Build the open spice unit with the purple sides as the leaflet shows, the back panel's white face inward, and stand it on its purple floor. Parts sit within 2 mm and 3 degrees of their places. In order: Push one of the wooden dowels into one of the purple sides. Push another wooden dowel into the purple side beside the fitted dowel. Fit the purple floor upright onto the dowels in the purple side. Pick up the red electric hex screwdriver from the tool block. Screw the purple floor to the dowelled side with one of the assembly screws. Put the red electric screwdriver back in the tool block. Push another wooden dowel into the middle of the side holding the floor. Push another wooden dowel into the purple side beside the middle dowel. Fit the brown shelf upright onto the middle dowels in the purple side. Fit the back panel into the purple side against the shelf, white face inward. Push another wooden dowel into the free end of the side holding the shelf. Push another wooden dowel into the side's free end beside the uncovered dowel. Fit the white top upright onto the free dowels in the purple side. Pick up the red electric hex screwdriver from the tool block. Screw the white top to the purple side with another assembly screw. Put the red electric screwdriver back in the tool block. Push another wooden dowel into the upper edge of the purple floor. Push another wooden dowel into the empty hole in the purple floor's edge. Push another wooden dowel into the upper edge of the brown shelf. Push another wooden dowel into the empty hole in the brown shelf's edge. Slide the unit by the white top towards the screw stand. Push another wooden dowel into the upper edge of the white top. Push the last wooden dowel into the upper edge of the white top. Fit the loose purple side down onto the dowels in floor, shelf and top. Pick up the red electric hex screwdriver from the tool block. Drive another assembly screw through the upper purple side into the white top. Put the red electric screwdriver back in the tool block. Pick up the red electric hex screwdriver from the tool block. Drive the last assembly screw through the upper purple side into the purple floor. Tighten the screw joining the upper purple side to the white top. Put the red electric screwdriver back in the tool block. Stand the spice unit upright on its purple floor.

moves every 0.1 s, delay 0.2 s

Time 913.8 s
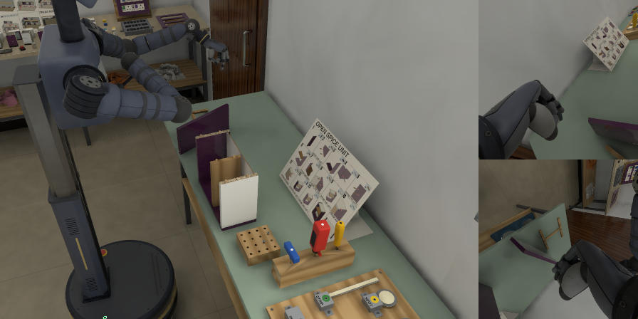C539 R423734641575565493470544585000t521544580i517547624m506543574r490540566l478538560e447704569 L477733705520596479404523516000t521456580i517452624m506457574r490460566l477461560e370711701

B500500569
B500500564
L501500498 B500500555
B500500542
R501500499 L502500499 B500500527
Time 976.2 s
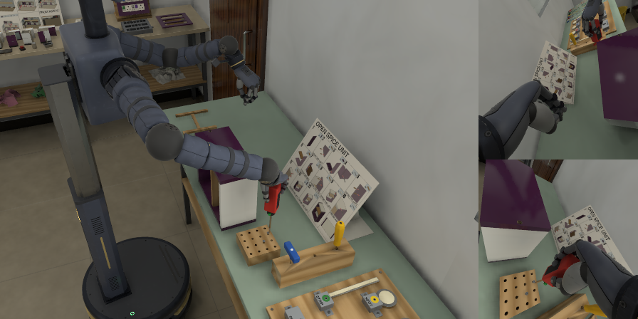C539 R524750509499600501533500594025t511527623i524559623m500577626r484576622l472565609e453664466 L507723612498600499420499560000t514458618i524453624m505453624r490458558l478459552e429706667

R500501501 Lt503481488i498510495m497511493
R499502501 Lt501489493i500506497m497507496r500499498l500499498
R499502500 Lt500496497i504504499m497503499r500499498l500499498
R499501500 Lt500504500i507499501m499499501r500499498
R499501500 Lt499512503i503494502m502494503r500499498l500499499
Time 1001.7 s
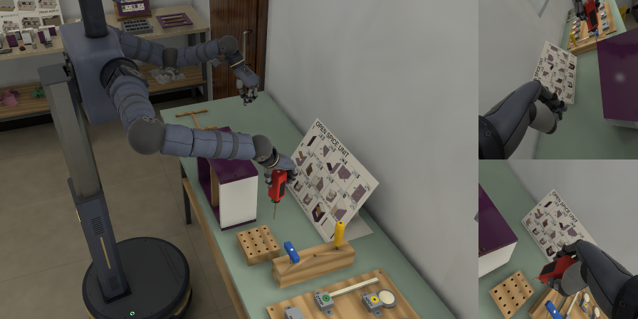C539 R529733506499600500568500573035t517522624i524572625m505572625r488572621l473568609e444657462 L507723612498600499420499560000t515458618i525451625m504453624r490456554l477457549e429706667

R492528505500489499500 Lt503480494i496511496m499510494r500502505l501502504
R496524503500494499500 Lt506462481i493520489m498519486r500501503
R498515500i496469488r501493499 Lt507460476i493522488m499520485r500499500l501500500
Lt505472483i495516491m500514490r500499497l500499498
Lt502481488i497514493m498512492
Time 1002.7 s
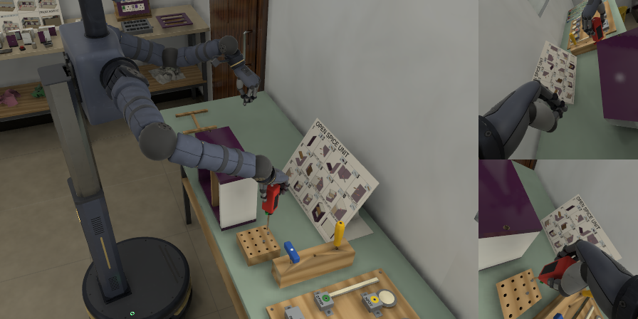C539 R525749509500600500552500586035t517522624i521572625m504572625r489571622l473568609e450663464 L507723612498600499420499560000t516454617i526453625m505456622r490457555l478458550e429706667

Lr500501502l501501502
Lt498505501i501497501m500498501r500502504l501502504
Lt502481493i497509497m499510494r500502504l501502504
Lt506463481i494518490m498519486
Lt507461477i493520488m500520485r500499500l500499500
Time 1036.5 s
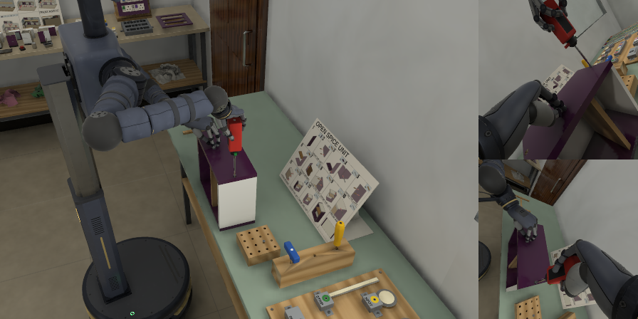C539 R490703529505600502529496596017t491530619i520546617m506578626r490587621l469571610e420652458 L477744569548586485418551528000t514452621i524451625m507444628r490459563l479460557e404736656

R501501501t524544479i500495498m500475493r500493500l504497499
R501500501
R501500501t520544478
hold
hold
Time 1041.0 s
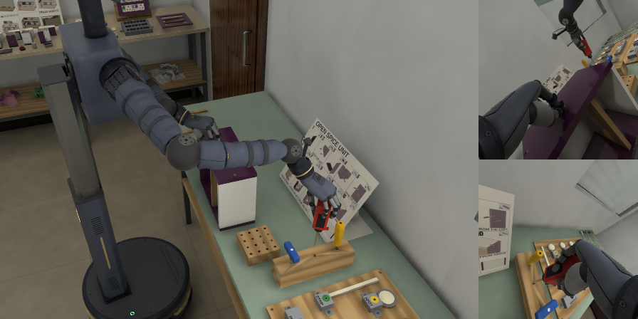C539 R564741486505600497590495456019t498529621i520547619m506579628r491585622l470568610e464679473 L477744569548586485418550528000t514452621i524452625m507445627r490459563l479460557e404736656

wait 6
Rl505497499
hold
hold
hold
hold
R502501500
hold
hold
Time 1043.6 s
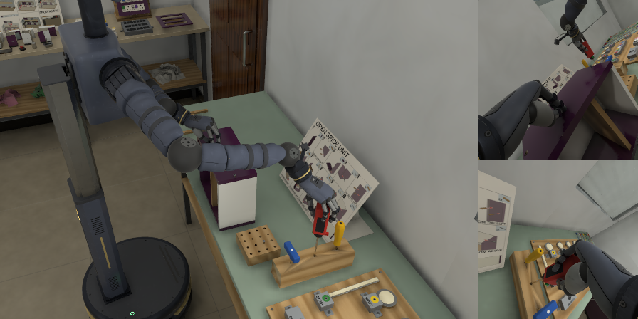C539 R564746485506599489590489457019t498529621i520547619m506579628r491585622l470568610e465682474 L477744569548586485418550528000t514452621i524452625m507445627r490459563l479460557e404736656

R501502500
R502503501
R502505501
R501505501
R501505500
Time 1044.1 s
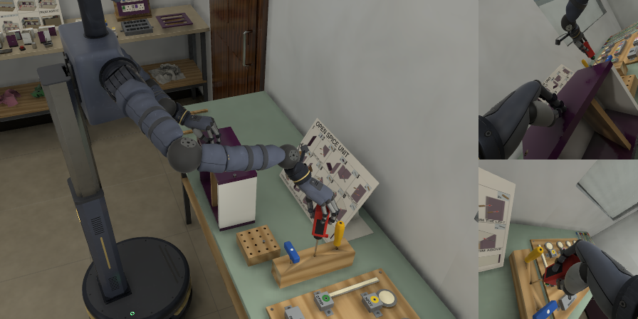C539 R564747484506599489589489457019t499529622i521548619m506579628r491585622l470567610e465682474 L477744569548586485418550528000t514452621i524452625m507445627r490459563l479460557e404736656

R501505500
hold
hold
hold
R501505501499500500500t505522493i500502501r500499500l504498500
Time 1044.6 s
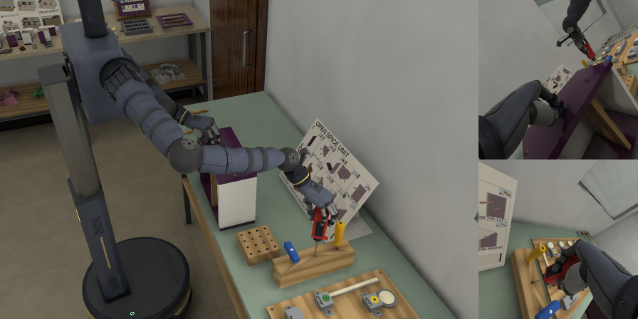C539 R564750485506599489590490457019t499529622i521548619m506579628r491585622l470567610e465683475 L477744569548586485418550528000t514452621i524452625m507445627r490459563l479460557e404736656

R501510501m500478494
R500514502499500500500t506521494
R499518502i500502501m500479494
R499519501
R500519500500500502500t517522495i500506503m499480495r497498499l502495499
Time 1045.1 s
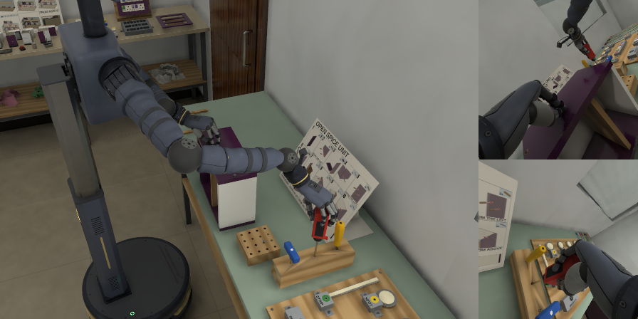C539 R564750485508599488589487457019t498529621i521548619m506579628r491585622l470568610e465684475 L477744569548586485418551528000t514452621i524451625m507444628r490459563l479460557e404736656

hold
hold
Rt513521494r499497500
R500518498
hold
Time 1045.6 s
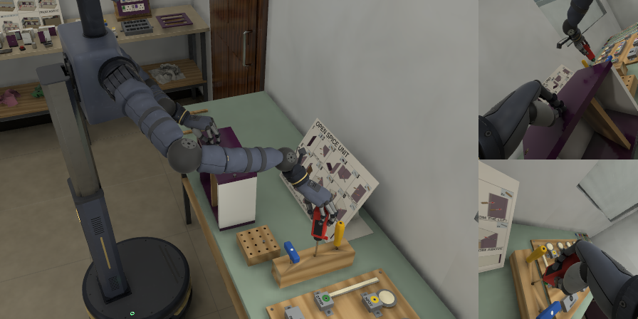C539 R564750486509599487589486457021t505530622i521552621m503581628r488584621l470564609e465684475 L476744569548586484419551528000t514452621i524451625m507443628r490459563l479460557e404736656

Rr500496500
hold
hold
R501518498
hold
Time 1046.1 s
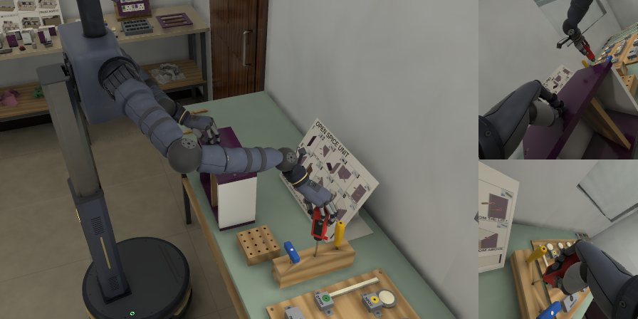C539 R564750486509599487589486457021t506530622i521552621m503581628r487583622l470564609e465684475 L476744569548586484419551528000t514452621i524451625m507443628r490459563l479460557e404736656

R500518499
hold
R499518498
hold
R499518497
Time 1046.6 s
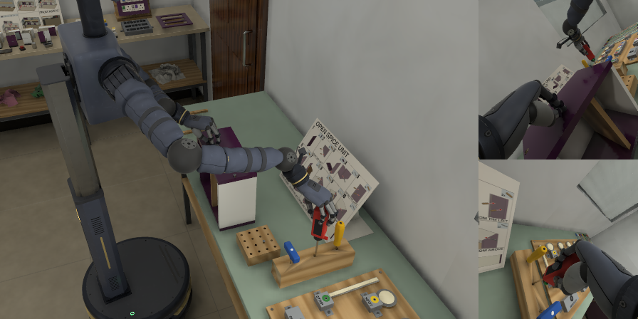C539 R564750486509599487589486457021t506530622i521553621m503581628r487583622l470563609e465684475 L476744569548586484419551528000t514452621i524451625m507443628r490459563l479460557e404736656

hold
R500518496
R501518497
hold
R501519499
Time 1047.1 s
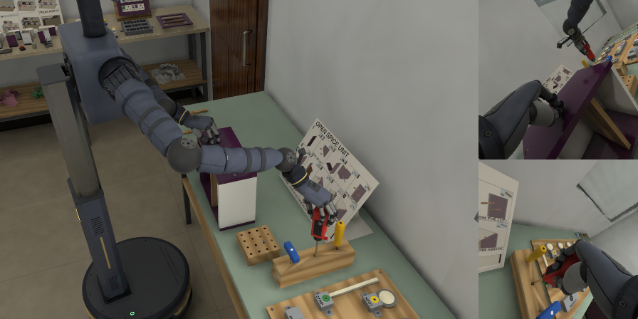C539 R564750485509599487589486457021t506530622i521553621m503581628r487583622l470563609e465684475 L476744569548586484419551528000t514452621i524451625m507443628r490459563l479460557e404736656

R501519499
hold
R500518498
R499518498
hold
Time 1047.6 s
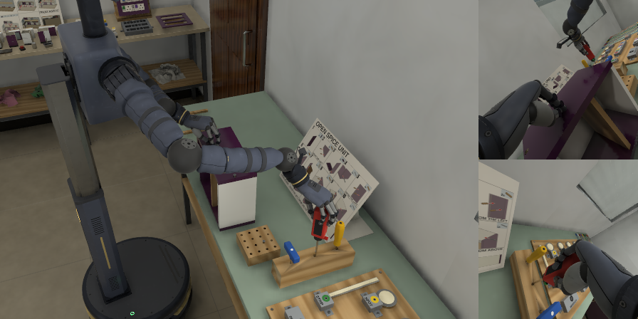C539 R564750486509599487589486457021t506530622i521553621m503581628r487583622l470563609e465684475 L476744569548586484419551528000t514452621i524451625m507443628r490459563l479460557e404736656

hold
hold
hold
hold
R502518498
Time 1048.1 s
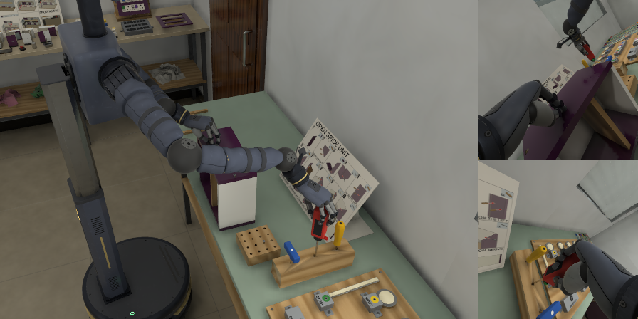C539 R564750486509599487589486457021t506530622i521553621m503581628r487583622l470563609e465684475 L476744569548586484419551528000t514452621i524451625m507443628r490459563l479460557e404736656

hold
R501518499
R499518500
R498518500
R497518498
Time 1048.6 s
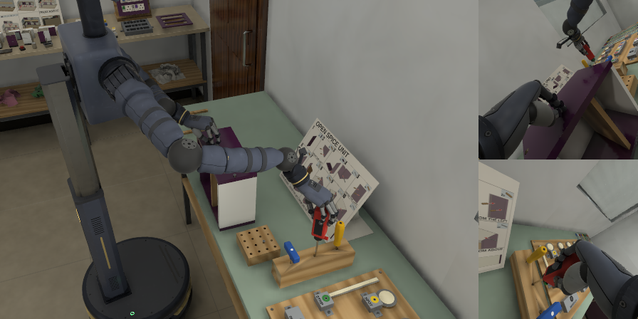C539 R564750486509599487589486457021t506531622i521553621m503581628r487583622l470563609e466685476 L476744569548586484419551528000t514452621i524451625m507443628r490459563l479460557e404736656

R498518496
R499518495
R500518495
R501518496
R502518497
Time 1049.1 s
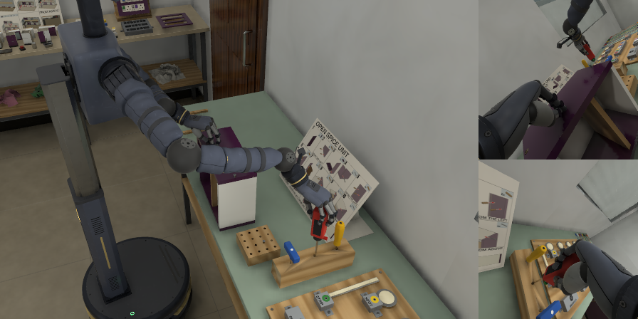C539 R563750485509599487589486457021t506530622i521553621m503581628r487583622l470563609e465684475 L476744569548586484419551528000t514452621i524451625m507443628r490459563l479460557e404736656

R503518498
R503519499
R502518500
R500518500
R498518498
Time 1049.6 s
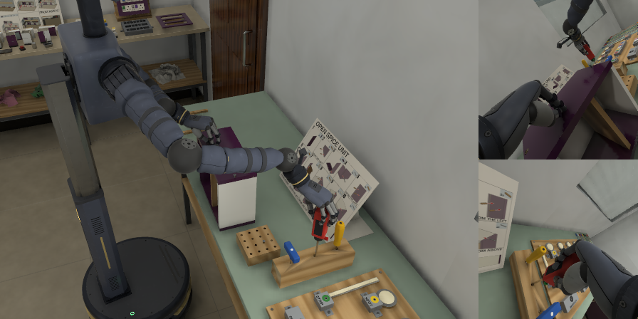C539 R564750485509599487589486457021t506531622i522553621m503581628r487583622l470563609e465685475 L476744569548586484419551528000t514452621i524451625m507443628r490459563l479460557e404736656

hold
hold
hold
hold
hold
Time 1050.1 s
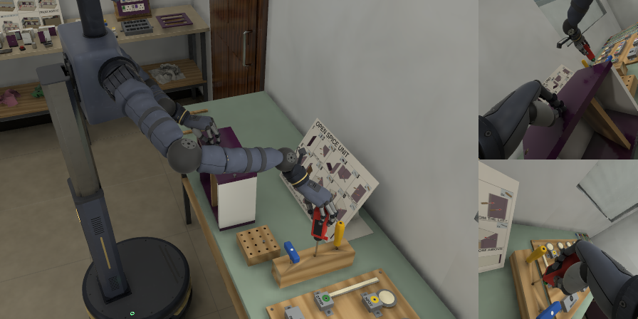C539 R564750486509599487589486457021t507531622i522553621m503581628r487583622l470563609e465684475 L476744569548586484419551528000t514452621i524451625m507443628r490459563l479460557e404736656

R502518499
R503518499
R502518500
R499518500
R497518500
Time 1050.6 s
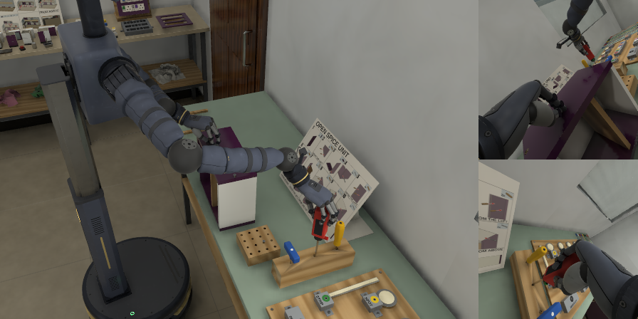C539 R565750486509599487589486457021t507531622i522553621m503581628r487583622l470563609e466685476 L476744569548586484419551528000t514452621i524451625m507443628r490459563l479460557e404736656

R496518498
R496518496
R498518495
R500518494
R502518494
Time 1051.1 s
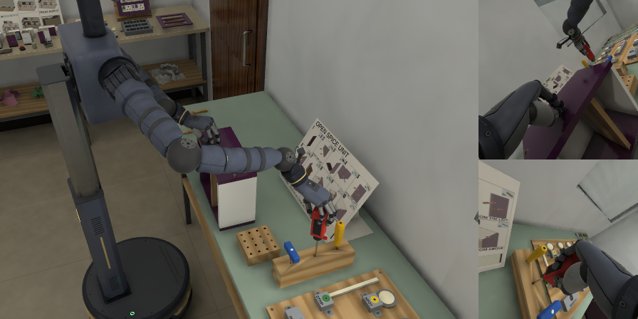C539 R563750486509599487589486457021t507531622i522553621m503581628r487583622l470563609e465684475 L476744569548586484419551528000t514452621i524451625m507443628r490459563l479460557e404736656

R503518495
R504518498
R504519500
R503518501
R500518500
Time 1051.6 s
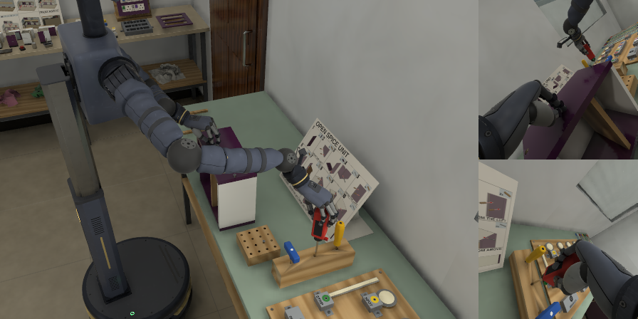C539 R564750485509599487589486457021t507531622i522553621m503581628r487583622l469563609e465684475 L476744569548586484419551528000t514452621i524451625m507443628r490459563l479460557e404736656

R497518499
hold
hold
hold
hold
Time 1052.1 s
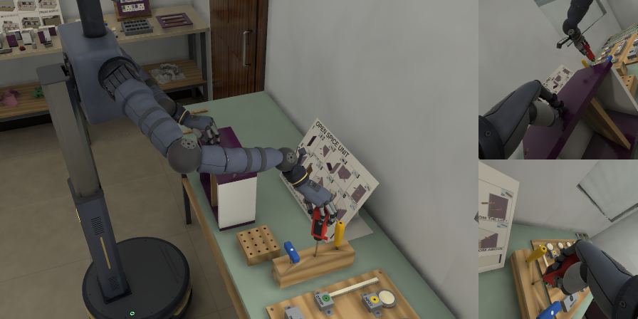C539 R564750486509599487589486457021t507531622i522553622m503581628r487583622l470563609e465684475 L476744569548586484419551528000t514452621i524451625m507443628r490459563l479460557e404736656

hold
R500527498
R500536498
R499544498
R499550497
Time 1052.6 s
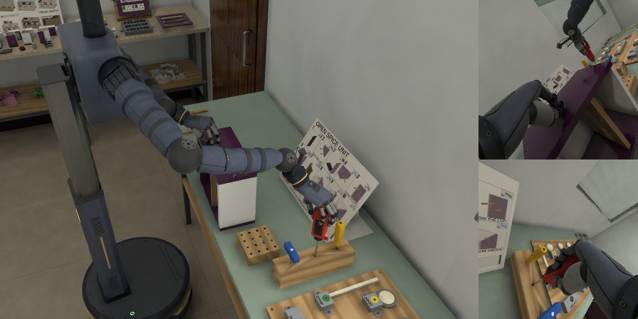C539 R564750486510599487589485457021t507531622i522553622m503582628r487583622l470563609e465685475 L476744569548586484419551528000t514452621i524451625m507443628r490459563l479460557e404736656

R500546496
hold
hold
Ri499499499m501478495r501497500
hold
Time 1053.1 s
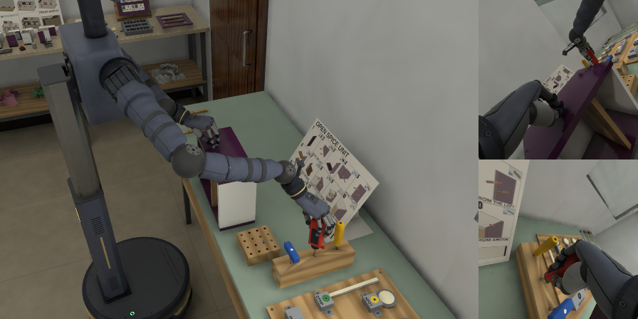C539 R564764486507599488590488457022t511531622i522554622m503581628r487582622l469562609e466690478 L477744569548586485418550528000t513452621i524452625m506447626r490459563l479460557e404736656

hold
R502503498t506521493i499497499r500496499
R503507498
R502508498
R501507498t505522492m502477494l504501500
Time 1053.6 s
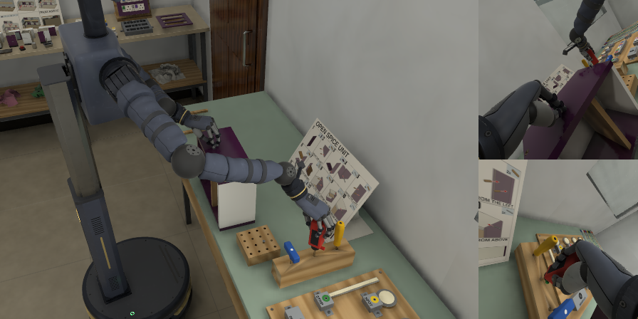C539 R563764485507599488589488457022t511531622i522555622m503581628r487582622l469562609e466691478 L477744569548586485418550528000t514452621i524452625m506446627r490459563l479460557e404736656

hold
hold
hold
R501503498t503512497i499499499m501488498r500498500l502500500
Rt501500500i500501500m500499500r499500500l500499500
R501502499t500499500i500502500m500501500r500502500l500502500
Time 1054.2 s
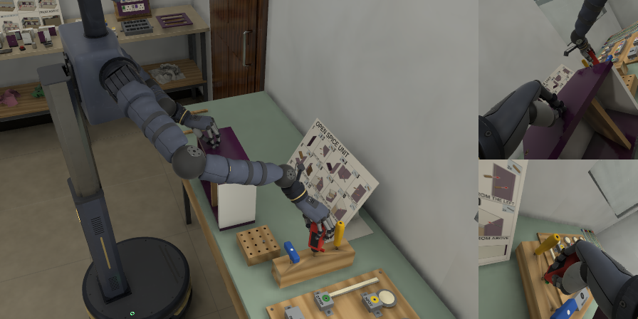C539 R564766485507599489589489457022t511531622i522554622m503581628r487581621l469562609e466692479 L477744569548586485418550528000t514452621i524452625m506446627r490459563l479460557e404736656

Rt500497500i500503501m500503500r500503500l501504500
Rt500497500i500505501m500503500r501504500l501505500
Rt501490501i500516502m500506499r500507500l502510500
Rt503482501i501532502m501513497r500514500l503524500
Rt503480501i500540500m501516496r500516500l505529497
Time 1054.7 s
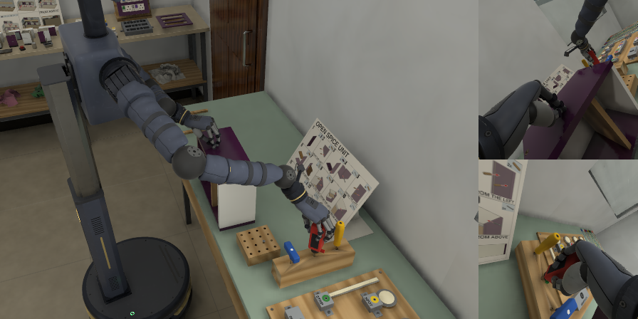C539 R563767485507599488589489457029t510527623i522556622m503585628r487586622l467566609e466692479 L477744569548586485418550528000t514452621i524452625m506446627r490459563l479460557e404736656

Rt503485501i499536498l507523495
Ri497524496m501506498r501504500l506514494
Ri499499501m500495501r500498500l506508495
Rt501499500i500488503m500491501r500495500l505502498
Ri500486503m500489501r500495500l505498500
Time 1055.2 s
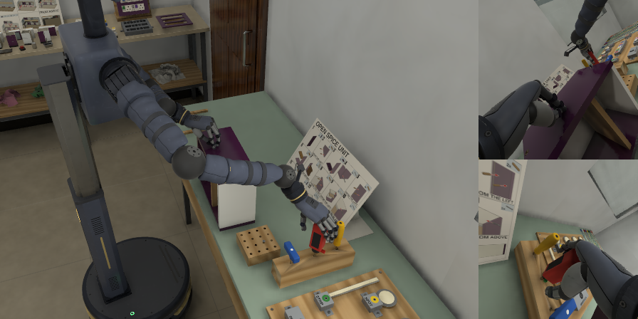C539 R563766485507599487589488457083t514505624i521604622m504602624r487602622l474599605e466692479 L477744569548586485418550528000t513452621i524452625m506446627r490459563l479460557e404736656

R502502500i500491501m500492500r500494500l501495503
Ri500497500r500493500l498494504
Rr500493500l499495503
Rl499497502
Rl498497502
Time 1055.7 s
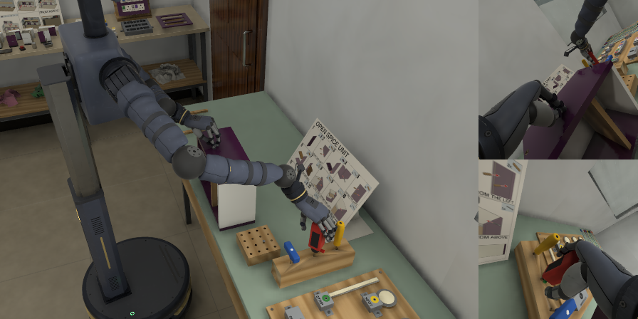C539 R564766485507599487589488457070t515505624i521589625m504590625r488594622l475596606e466692479 L477744569548586485418550528000t514452621i524452625m506446627r490459563l479460557e404736656

Rl498497501
Rl498497501
hold
hold
hold
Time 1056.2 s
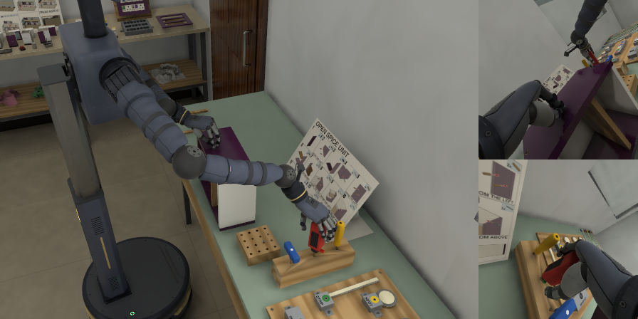C539 R564766485507599487589488457069t515505624i521589625m504589625r488590622l472588610e466692479 L477744569548586485418550528000t513452621i524452625m506446627r490459563l479460557e404736656

hold
Rl500503499
Rl500504499
Rl500504499
Rl500505498
Rl501504499
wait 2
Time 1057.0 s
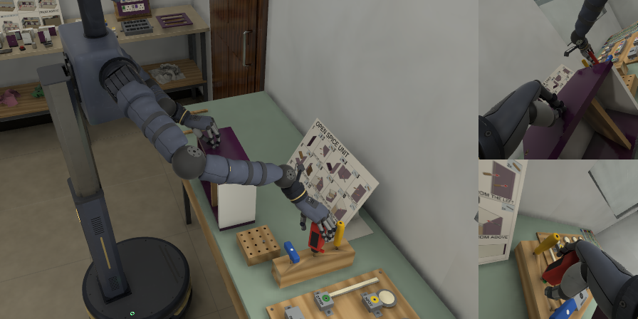C539 R563766485507599487589488457069t515505624i521589625m504589625r488590622l472591609e466692479 L477744569548586485418550528000t514452621i524452625m506446627r490459563l479460557e404736656

hold
Rl500499501
R502502499l500498501
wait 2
Rl500499500
hold
R502501499501501500500t500504500i500495500m500496500r500496500l500496501
R503500497502503501500t500506500m500498500r500495500l500496501
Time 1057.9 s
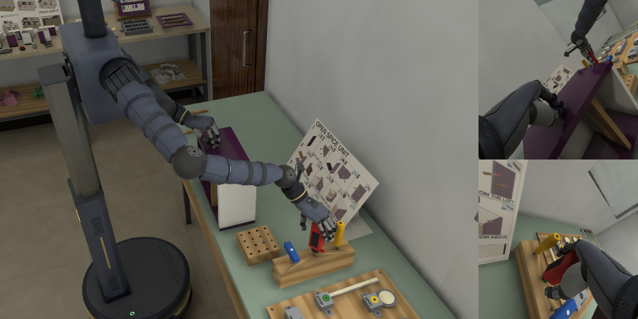C539 R564767485507599487589488457069t515505624i521589625m504589625r488590622l472591608e467692479 L477744569548586485418550528000t514452621i524452625m506446627r490459563l479460557e404736656

R504498495504505503500t501520499i500489500m500495500
R505497494505506503500t502534494i500482499m500490499
R505497494505506503500t500497500i500501500m500498500
R505498494505506503500t499486501
R505497495505506503500t499481501i500507500
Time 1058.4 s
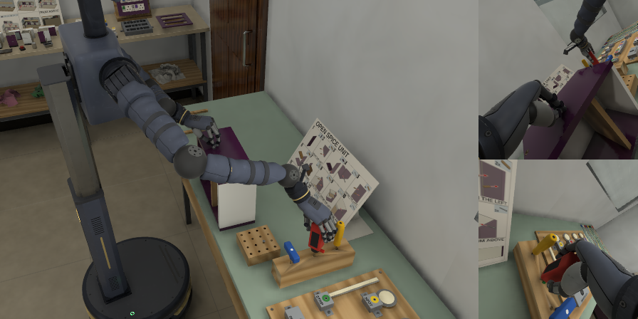C539 R564765483504600492587493451042t516523623i521578625m504583625r488585622l472587609e468692480 L477744569548586485418550528000t514452621i524452625m506446627r490459563l479460557e404736656

R503499497t499492500i500503500
R502500499501501501500t500498500
Rt500501500
Rt500505500i500495500m500496500r500496500l500496500
Rt500505500m500495500r500495500
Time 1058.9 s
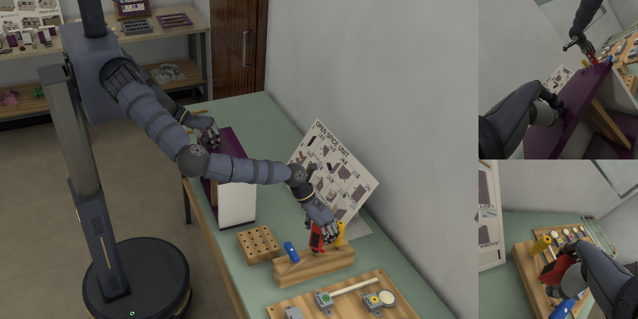C539 R565764482499600498583500444061t515508624i521585625m504584625r488585622l472587609e469693482 L477744569548586485418550528000t514452621i524452625m506446627r490459563l479460557e404736656

Rt500505500i500495500r500495500l500496500
Rt500505500i500495500m500495500r500495500l500496500
Rt500504500i500495500m500495500r500495500l500496500
Rt500504500i500495500r499495500
Rt500504500i500495500m500496500r499495500l500496500
